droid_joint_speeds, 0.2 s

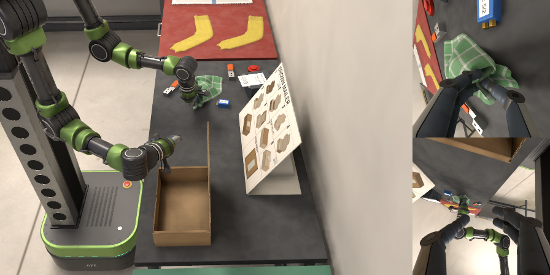R joints 38 -2 102 75 -93 154, 433 -248 177, -3 82 -57, -94 -22 -26, 40, tips 0 -29 146, 12 28 146, -12 28 146. L joints -20 10 81 -2 -92 90, 535 157 35, 23 63 -74, -26 -70 -67, 0, tips 0 6 146, 12 -6 147, -12 -3 147. Torso joints 697. Base. Camera 583 -1199 1151, -1 70 -71, 100 0 -1

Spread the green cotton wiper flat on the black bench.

[0.00, 0.00, 0.00, 0.00, 0.00, 0.00, 0.67, 0.000, -0.006, -0.002, 0.000, 0.005, 0.000, 0.000, 0.005, 0.000, 0.22, -0.04, 0.53, 0.46, -0.40, -0.09, 1.00, 0.000, 0.000, 0.000, 0.000, 0.000, 0.000, 0.000, 0.000, 0.000, 0.000, 0.000, 0.000, 0.00]
